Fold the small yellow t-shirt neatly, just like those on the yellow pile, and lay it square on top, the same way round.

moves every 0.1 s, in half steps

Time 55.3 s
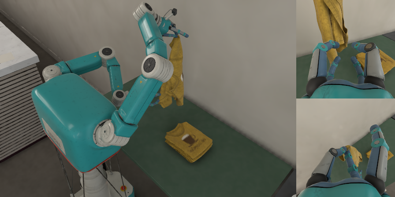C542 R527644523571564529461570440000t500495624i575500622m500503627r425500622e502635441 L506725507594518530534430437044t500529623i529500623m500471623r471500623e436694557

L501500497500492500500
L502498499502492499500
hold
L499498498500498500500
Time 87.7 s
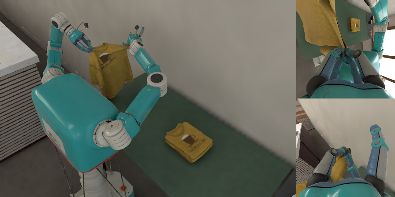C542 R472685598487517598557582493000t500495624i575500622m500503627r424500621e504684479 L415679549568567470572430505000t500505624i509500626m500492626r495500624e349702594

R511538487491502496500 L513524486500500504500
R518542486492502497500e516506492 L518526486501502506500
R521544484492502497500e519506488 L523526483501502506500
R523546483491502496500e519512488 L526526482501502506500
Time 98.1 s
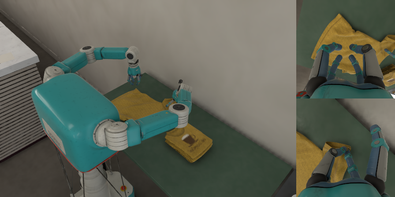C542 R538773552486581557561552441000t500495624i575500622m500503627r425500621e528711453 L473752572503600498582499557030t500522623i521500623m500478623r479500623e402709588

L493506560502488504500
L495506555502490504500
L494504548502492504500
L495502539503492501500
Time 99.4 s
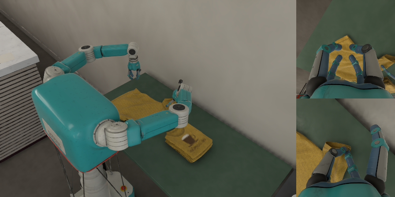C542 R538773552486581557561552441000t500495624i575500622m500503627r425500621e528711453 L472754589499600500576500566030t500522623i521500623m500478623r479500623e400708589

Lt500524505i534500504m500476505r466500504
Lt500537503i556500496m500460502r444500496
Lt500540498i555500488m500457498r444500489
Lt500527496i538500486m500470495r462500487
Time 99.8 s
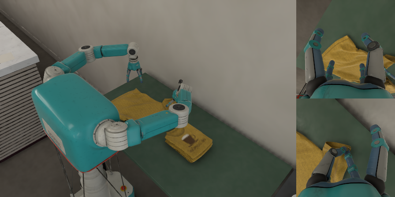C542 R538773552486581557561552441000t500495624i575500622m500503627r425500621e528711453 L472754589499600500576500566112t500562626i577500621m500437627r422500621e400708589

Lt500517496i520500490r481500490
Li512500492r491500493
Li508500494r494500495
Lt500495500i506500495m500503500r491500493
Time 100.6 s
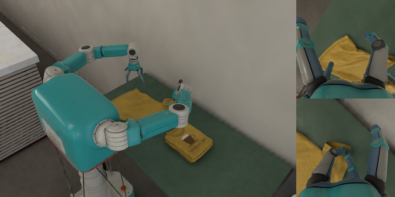C542 R538773552486581557561552441000t500495624i575500622m500503627r425500621e528711453 L472755588499600500576500566104t500559623i596500609m500442623r405500610e400708589

L501506497t500494500m500511500
L502510499t500495500m500512500
L502512499t500494500m500512500
L502514499t500493500m500512500
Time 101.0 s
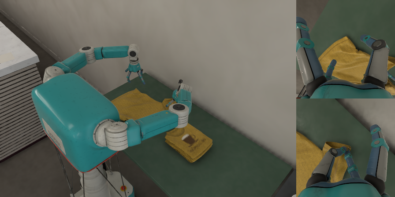C542 R538773552486581557561552441000t500495624i575500622m500503627r425500621e528711453 L472758588499600500576501565083t500552623i596500609m500455623r405500610e400710588

L501516497t500492500m500512500
L501518497t500492500m500512500
L502518499t500492500m500512500
L502520499t500490500m500512500
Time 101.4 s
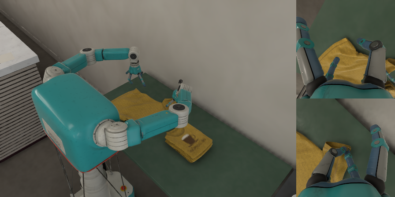C542 R538773552486581557561552441000t500495624i575500622m500503627r425500621e528711453 L473763588499600500576501566059t500542623i596500609m500469623r405500610e401712588

L501522497t500488500m500511500
L501522497t500488500m500506500
L502522499t500488500m500504500
L502522499t500496499m500505498
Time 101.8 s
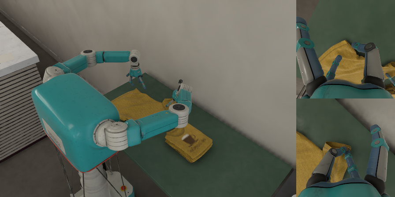C542 R538773552486581557561552441000t500495624i575500622m500503627r425500621e528711453 L473768588499600500576501566037t500527623i596500609m500477623r405500610e401715587

L501522497t500491496i498500502m500517493r501500500
L499522498t500496500i501500500m500501500r499500499
L499522498t500491497i498500502m500509496r500500499
L499522498t500502502i501500499m500492503r497500497
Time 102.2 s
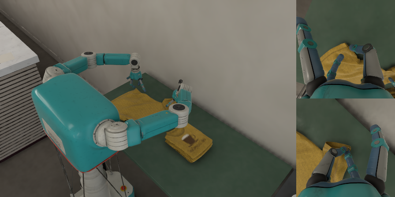C542 R538773552486581557561552441000t500495624i575500622m500503627r425500621e528711453 L474774588499600500576501565020t500520621i595500610m500486620r407500612e402717586

L499520498t500500501
L499518498t500502502r498500498
L499516498
L499514498
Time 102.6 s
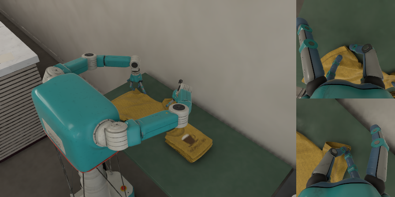C542 R538773552486581557561552441000t500495624i575500622m500503627r425500621e528711453 L474778588499600500576501565030t500522623i594500610m500479623r409500613e402720585

L499512498r495500496
L499510498
L499508498e498498501
L497506499
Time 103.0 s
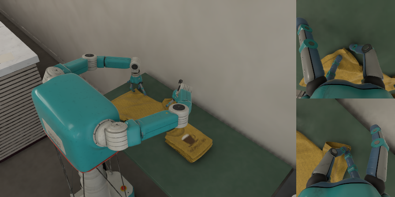C542 R538774552486581557561552441000t500495624i575500622m500503627r425500621e528711453 L474781588499600500576500565030t500522623i594500610m500479623r405500609e402721585

hold
L499502498
hold
Lm500499501
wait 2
Lt500495500m500503501
hold
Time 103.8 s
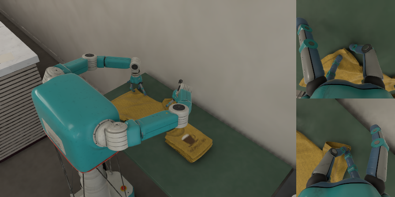C542 R538773552486581557561552441000t500495624i575500622m500503627r425500621e528711453 L474781588499600500576501565028t500521623i594500610m500480622r404500609e402721585

L497500499t500495500m500503501
Lt500495500m500504501
Lt500495500m500504500
Lt500495500m500504500
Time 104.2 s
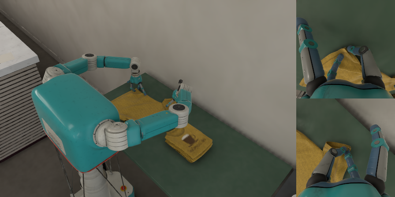C542 R538773552486581557561552441000t500495624i575500622m500503627r425500621e528711453 L474781588499600500576501565016t500514623i595500610m500485623r404500609e402720585

Lt500495500m500504500
Lt500495500m500503501
Lt500495500m500503501
Lt500495500m500503501
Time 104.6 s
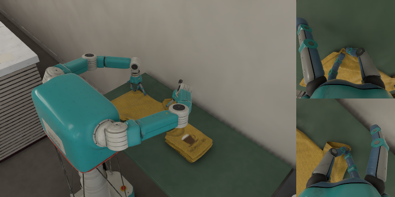C542 R538773552486581557561552441000t500495624i575500622m500503627r425500621e528711453 L474781588499600500576500565006t500509623i595500610m500489623r404500609e402720585

Lt500495500m500504501
Lt500494499m500505500
Lt500493499m500502500
Lt500493499m500500499
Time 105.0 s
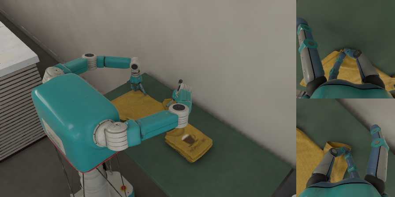C542 R538773552486581557561552441000t500495624i575500622m500503627r425500621e528711453 L474781588499600500576500565000t500505624i595500610m500492624r404500609e402720585

Lt500489493i500500499m500515491r501500500
Lt500480485i498500502m500529480r503500503
Lt500475478i495500504m500537469r505500505
Li495500504r506500505
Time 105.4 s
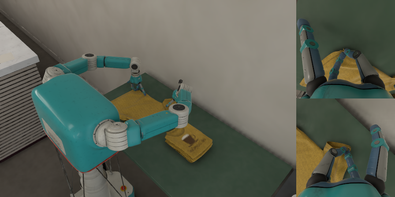C542 R538773552486581557561552441000t500495624i575500622m500503627r425500621e528711453 L474781588500600500576500565000t500502623i592500612m500495622r408500612e402720585

L497502499i495500504m500532471r506500504
Lt500477482i495500504m500534470r505500503
L498502496r503500502
L497502495r505500503
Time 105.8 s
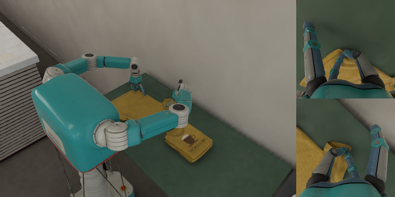C542 R538774552486581557561552441000t500495624i575500622m500503627r425500621e528711453 L474781588500600500576500565000t500501622i586500617m500493623r414500617e402720585

L495502496r506500503
L495502496r504500503
Lr504500502
hold
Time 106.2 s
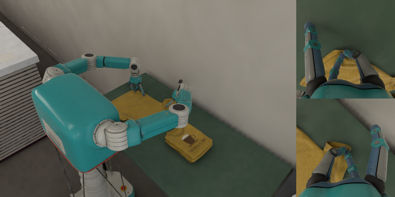C542 R538773552486581557561552441000t500495624i575500622m500503627r425500621e528711453 L473781587500600500576500566000t500501622i585500617m500493623r419500620e401721586

L496502497t500477481r500500499
Lr501500500
Lr503500501
Lr504500502
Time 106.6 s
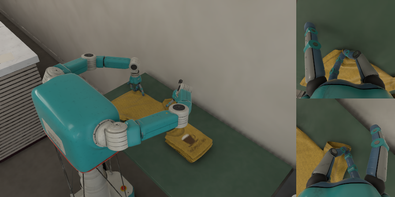C542 R538773552486581557561552441000t500495624i575500622m500503627r425500621e528711453 L473781587499600500576500566000t500501622i585500617m500493623r422500620e401721586

L500502500
hold
hold
Lt500478482
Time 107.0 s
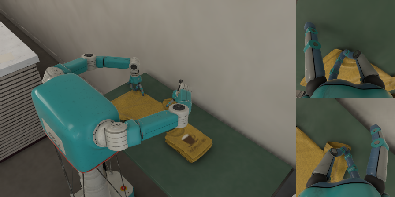C542 R538773552486581557561552441000t500495624i575500622m500503627r425500621e528711453 L473781587500600500575500566000t500501622i585500617m500493623r425500622e401721586

hold
hold
L496500500
L497496499
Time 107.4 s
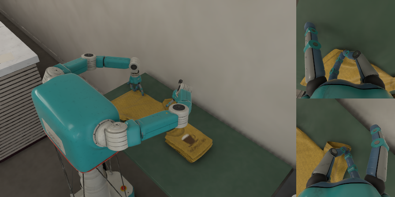C542 R538773552486581557561552441000t500495624i575500622m500503627r425500621e528711453 L472781587499600500576500566000t500500621i585500617m500492624r425500622e401721586

L499488498m500535469
L496478497
L494468497
R499496498 L492466497
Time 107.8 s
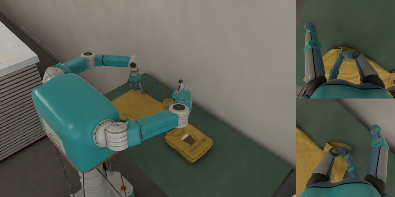C542 R538773552486581557561552441000t500495624i575500622m500503627r425500621e528711453 L472777587500600500576500566000t500498620i585500617m500491624r425500622e400719587

L494464497m500536468
L496464497
L494466497t500481485
L494470497
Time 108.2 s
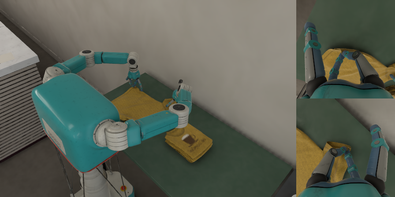C542 R538773552486581557561552441000t500495624i575500622m500503627r425500621e528711453 L471770586500600500576500566000t500498620i585500617m500491624r425500622e399716588

L496478497
L497486499
L497492499
hold
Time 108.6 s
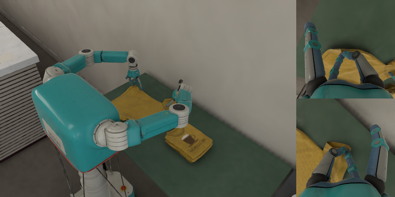C542 R538773552486581557561552441000t500495624i575500622m500503627r425500621e528711453 L470767586499600500576500566000t500498620i585500617m500491624r425500622e398714588

hold
R496492497499498498500
R495488496498496496500
R495484494499494494500 L500500500
R493482495499492494500
